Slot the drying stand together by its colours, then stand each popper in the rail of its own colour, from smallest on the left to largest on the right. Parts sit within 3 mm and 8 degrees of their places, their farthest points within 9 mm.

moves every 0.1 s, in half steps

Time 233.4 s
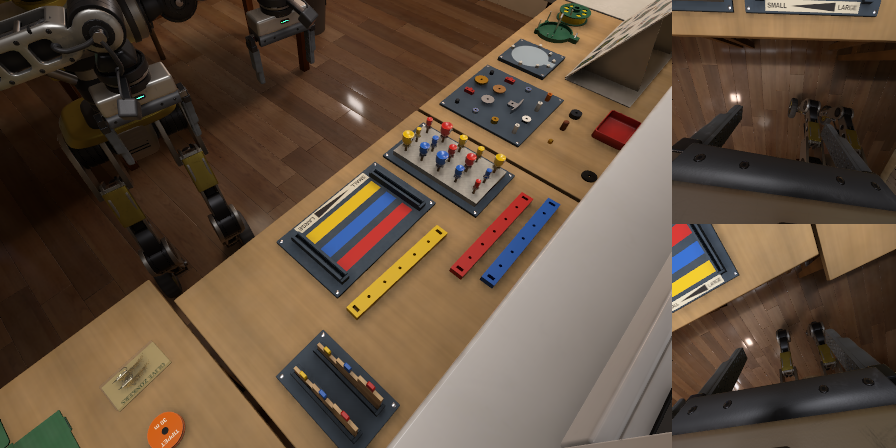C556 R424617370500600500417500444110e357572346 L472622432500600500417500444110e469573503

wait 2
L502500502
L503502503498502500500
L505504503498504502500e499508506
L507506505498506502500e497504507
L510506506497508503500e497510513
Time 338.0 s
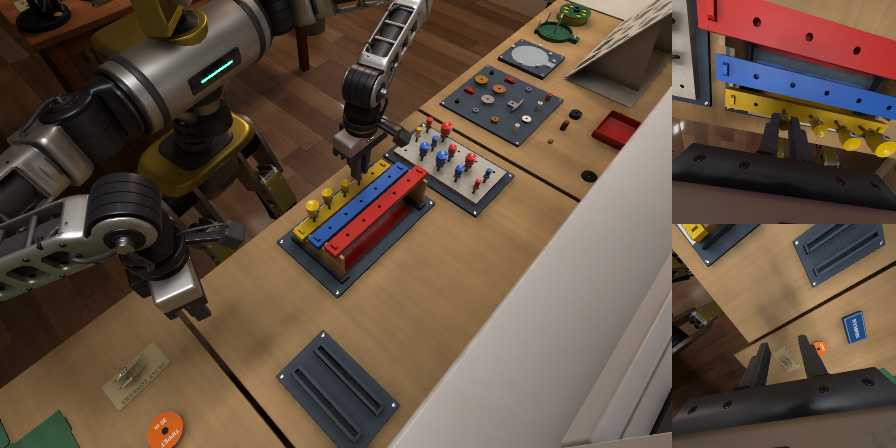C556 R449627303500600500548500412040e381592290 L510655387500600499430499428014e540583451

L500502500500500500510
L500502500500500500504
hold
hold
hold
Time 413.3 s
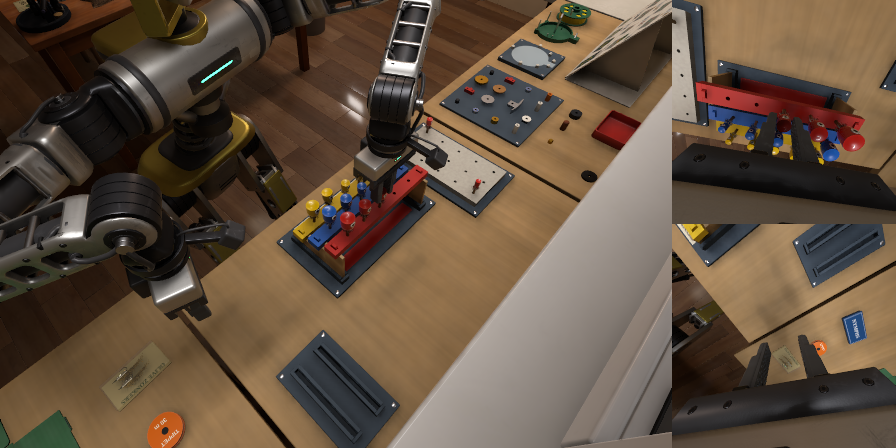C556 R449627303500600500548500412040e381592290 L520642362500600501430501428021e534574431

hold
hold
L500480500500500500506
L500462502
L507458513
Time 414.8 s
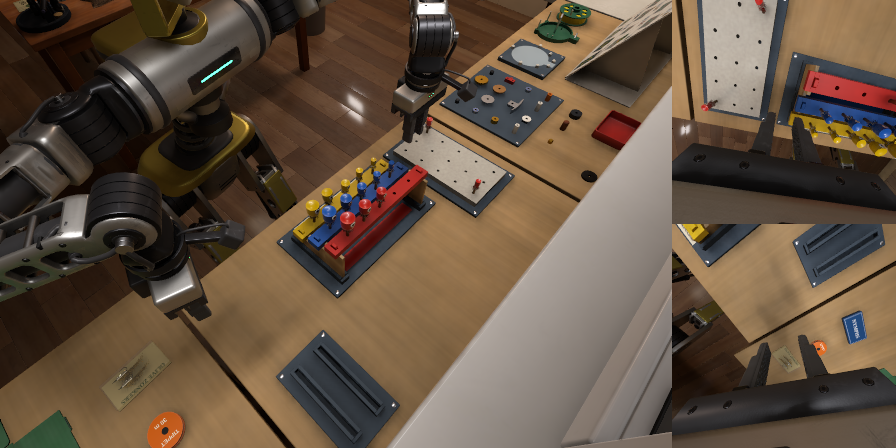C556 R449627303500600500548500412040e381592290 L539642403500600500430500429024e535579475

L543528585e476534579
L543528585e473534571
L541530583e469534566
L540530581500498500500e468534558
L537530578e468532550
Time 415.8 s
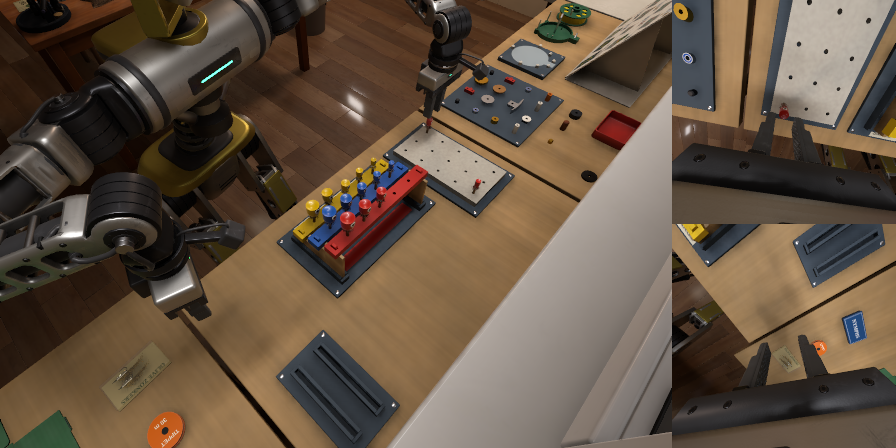C556 R449627303500600500548500412040e381592290 L557659439500600500430500428024e522594502

hold
hold
hold
hold
L500512500
L500524500
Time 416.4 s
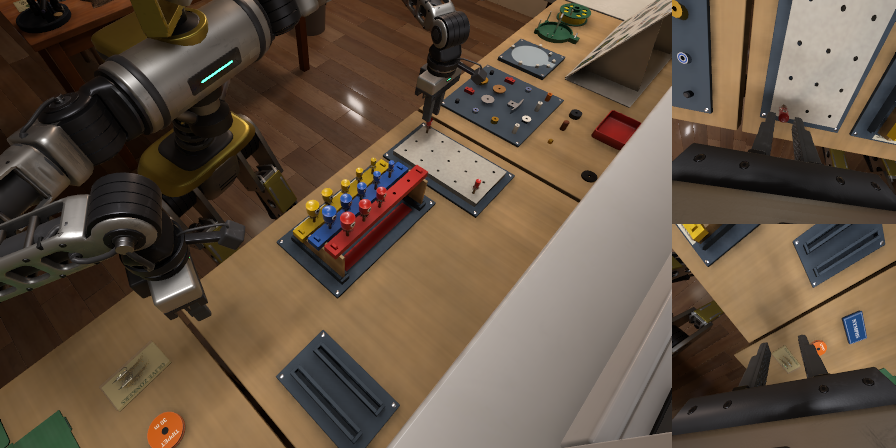C556 R449627303500600500548500412040e381592290 L557662439500600500430500428024e522595502

L500528500
L502524500
L500516502
hold
L500500500
L500500498500500500485
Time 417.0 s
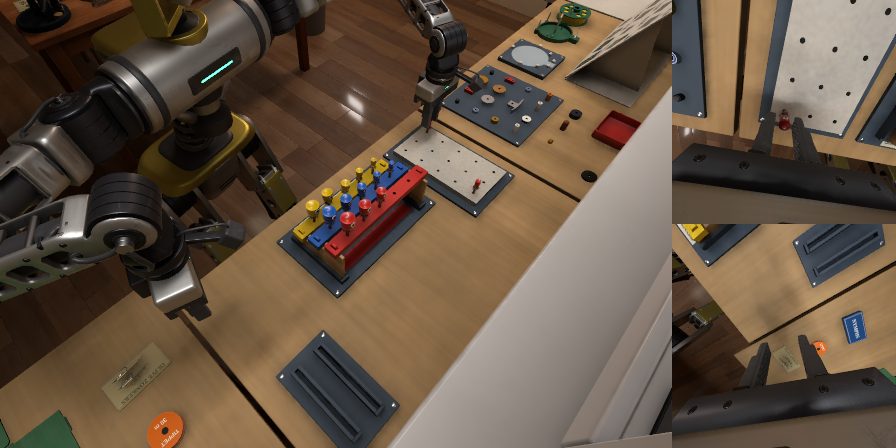C556 R449627303500600500548500412040e381592290 L557666439500600500430500428024e522595501

hold
L500500500
hold
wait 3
L500500500500500500494
hold
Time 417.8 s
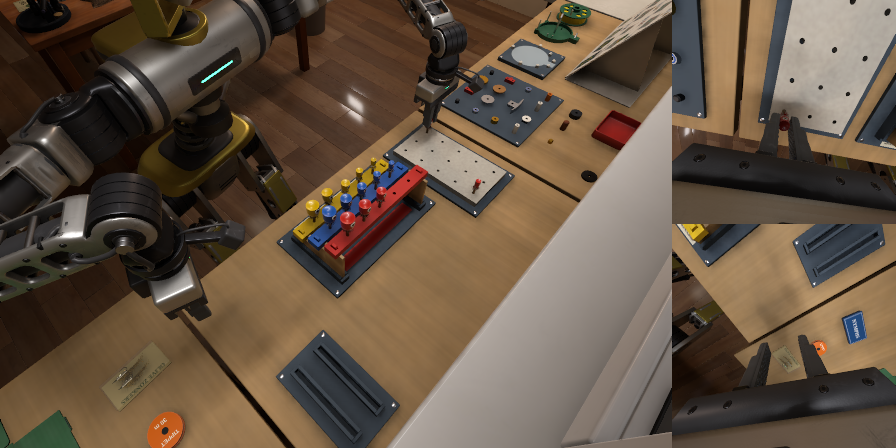C556 R449627303500600500548500412040e381592290 L557666439500600500430500428014e523595501

hold
L500478500
L500458498
L495444487
L487440470
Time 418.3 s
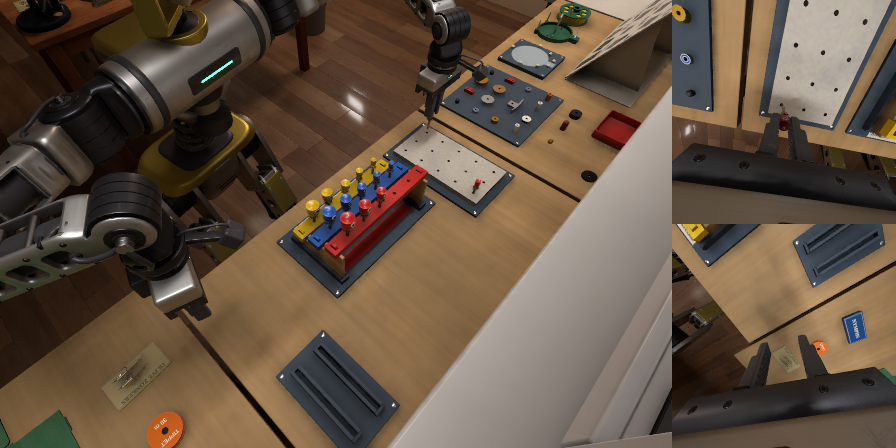C556 R449627303500600500548500412040e381592290 L556657437500600500430500428014e522594501

L475444442
L464452420
L462458410e539458434
L460464408
L459468407
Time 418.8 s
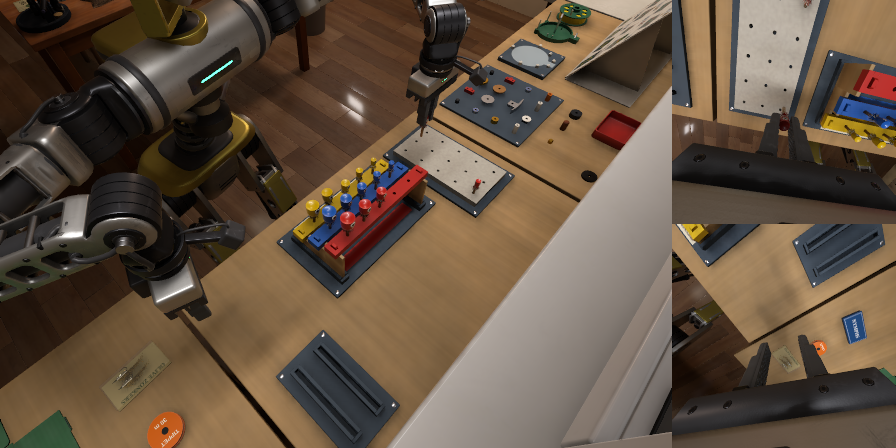C556 R449627303500600500548500412040e381592290 L546644414500600500430501428014e531585487

L459470405
L461470404
L459472407e516462413
L460474408
L462476410
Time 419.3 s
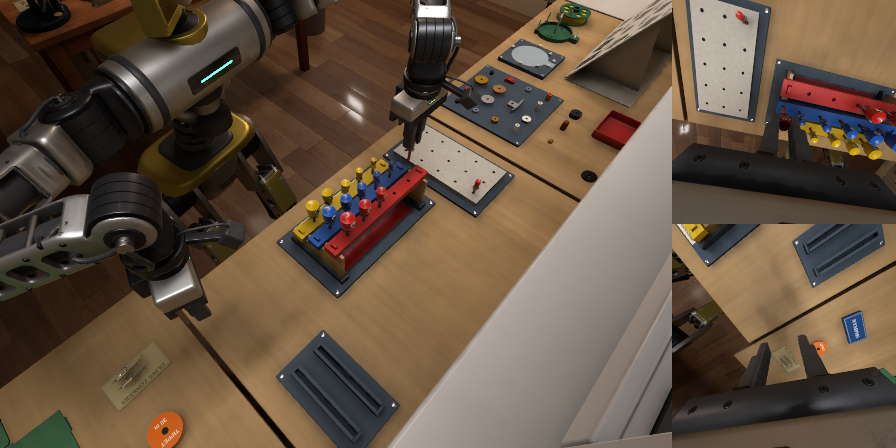C556 R449627303500600500548500412040e381592290 L536637391500600500430501428014e537575463

L462480410
L463484416
L471494435e492488434
L482508457e493494457
L491520479
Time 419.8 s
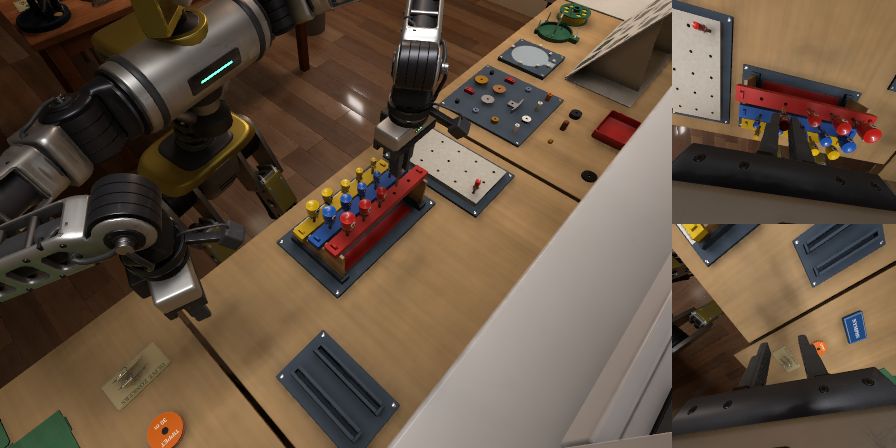C556 R449627303500600500548500412040e381592290 L528635370500600500430500428014e536572442

L497526495
L500518502
hold
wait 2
L500502500
L500504500
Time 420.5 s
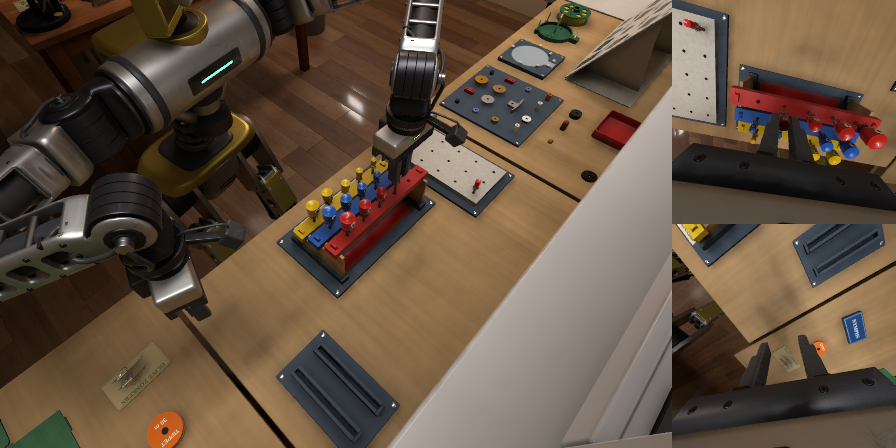C556 R449627303500600500548500412040e381592290 L527639370500600500430500428014e537574441

L500508502500500502500
L500510502
L500510500
L500510500
L500512500
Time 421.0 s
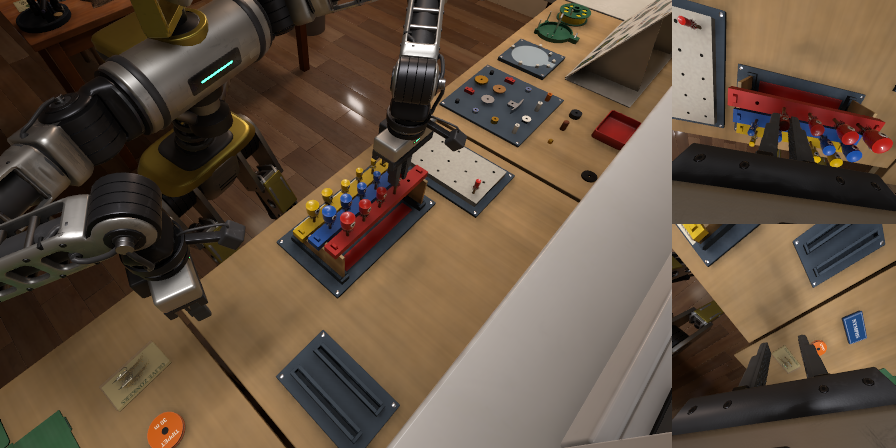C556 R449627303500600500548500412040e381592290 L528641371499600500430500428014e537575441

L500512500
L500508500
hold
hold
L500502500500500500510
L500502500500500500504
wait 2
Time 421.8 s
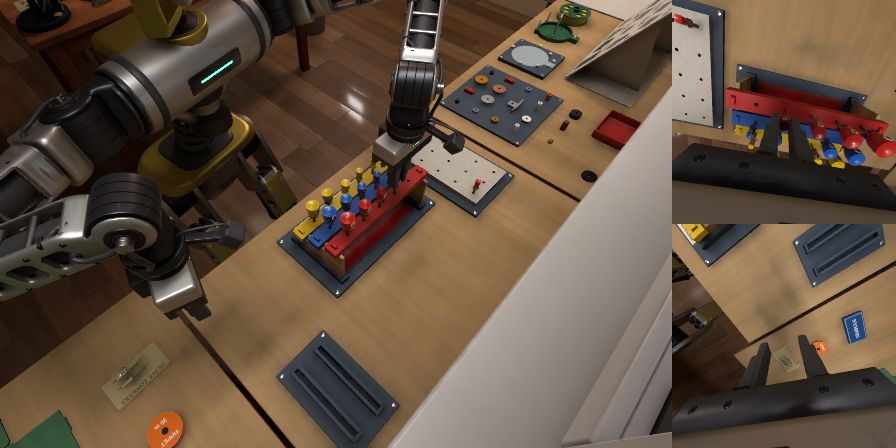C556 R449627303500600500548500412040e381592290 L527643371499600500430500428014e537576441

hold
hold
hold
hold
L500480500500500500506
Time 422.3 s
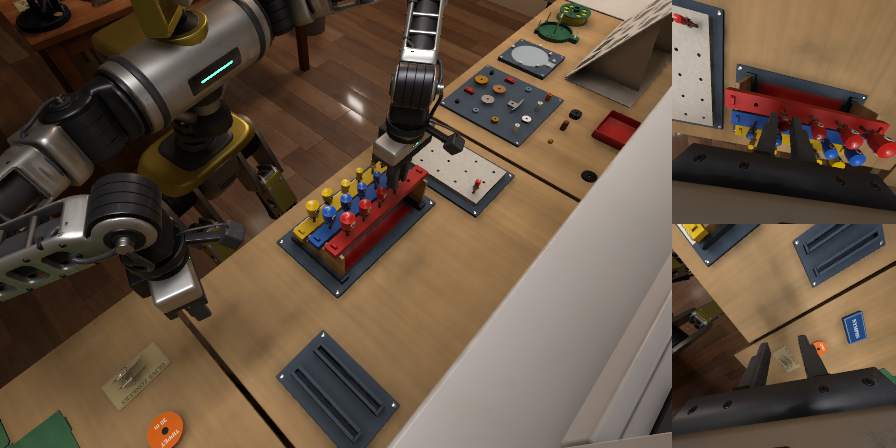C556 R449627303500600500548500412040e381592290 L527643371499600500430500428018e537576441

L504462501
L515460505
L529470510500500500497
L558492520e503500524
L582516529e507510531
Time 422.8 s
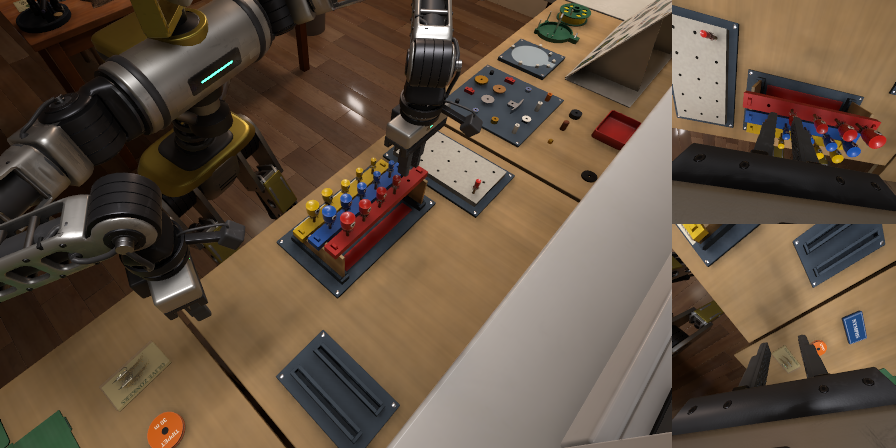C556 R449627303500600500548500412040e381592290 L535635373499600500430500428021e537574445

L593530533
L593536533
L591540531
L589540532
L586542530
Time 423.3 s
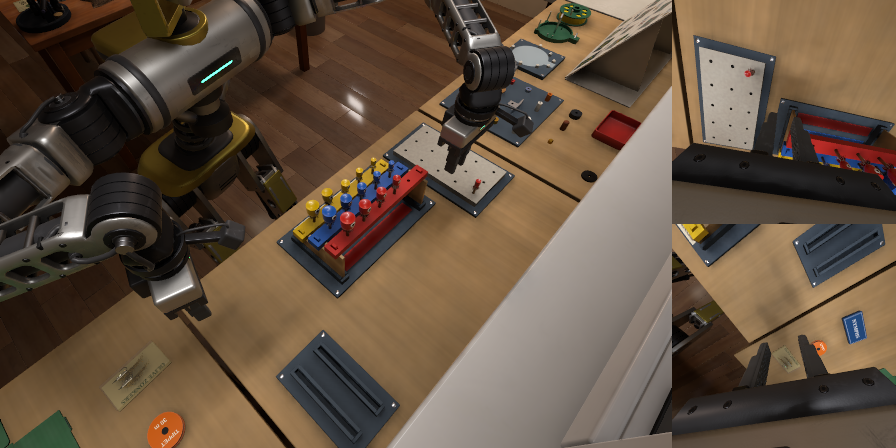C556 R449627303500600500548500412040e381592290 L560645382499600500430499428021e540582451

L582544529
L571548526e503522495
L558550520
L533546511
L511538504500500498500
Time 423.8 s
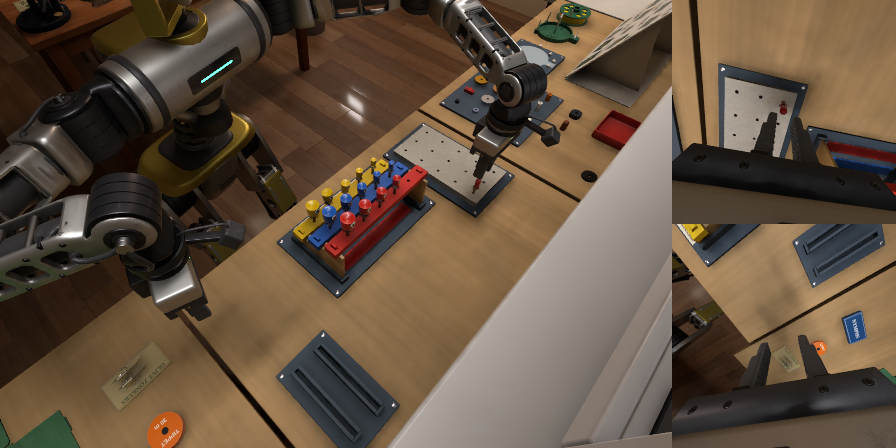C556 R449627303500600500548500412040e381592290 L577657388499600500430499428021e541589449

L502522500
hold
hold
hold
hold
L498510500
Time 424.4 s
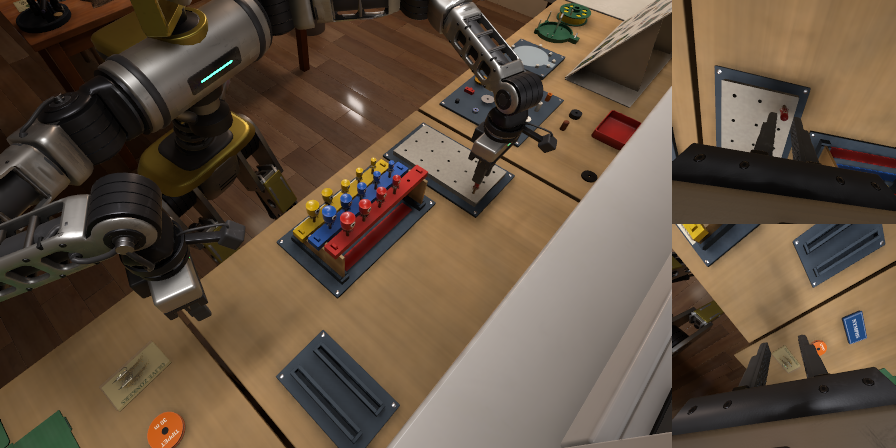C556 R449627303500600500548500412040e381592290 L577661388500600500430500428021e541591449

L498522500
L500528500
L500526500
L500516500
hold
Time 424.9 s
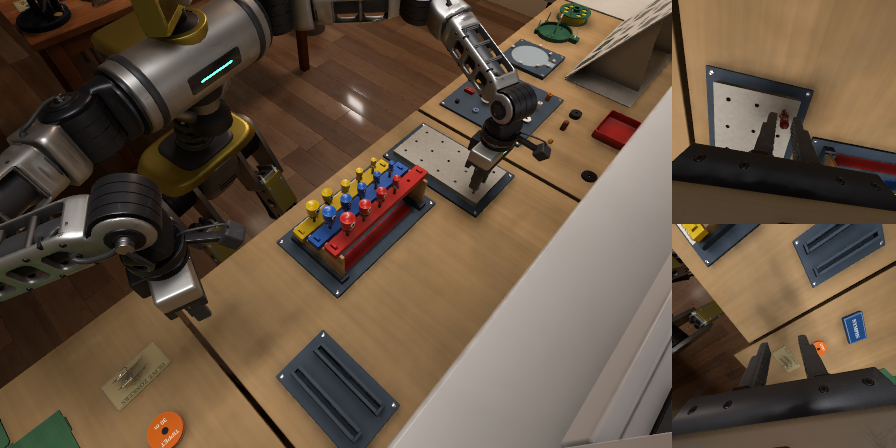C556 R449627303500600500548500412040e381592290 L577667389500600500430500428021e541594449

hold
L500500500500500500487
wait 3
L500500500500500500496
hold
hold
